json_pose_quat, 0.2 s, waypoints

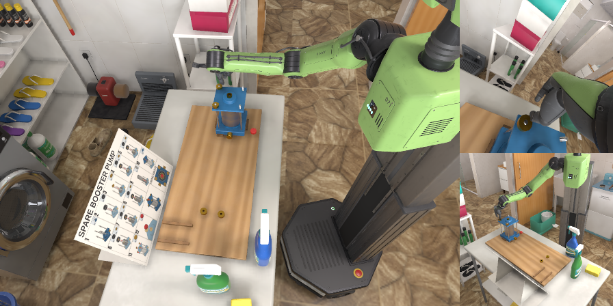R 437 -558 212, 1 0 -100, -43 -90 0, 11, tips 14 31 123, 15 72 126, 7 44 74, -10 40 66. Base. Camera 531 427 1169, -5 -54 -84, -98 19 -7
{"arm": {"position": [0.437, -0.558, 0.212], "rotation": [0.000, -0.976, 0.219, -0.004], "gripper": 0.011, "thumb": [0.014, 0.031, 0.123], "index": [0.015, 0.072, 0.126], "middle": [0.007, 0.044, 0.074], "ring": [-0.010, 0.040, 0.066]}, "base": [0.000, 0.000, 0.000]}

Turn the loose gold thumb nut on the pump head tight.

{"arm": {"position": [0.439, -0.546, 0.212], "rotation": [0.002, -0.982, 0.189, 0.000], "gripper": 0.017, "thumb": [0.010, 0.024, 0.123], "index": [0.015, 0.071, 0.126]}}
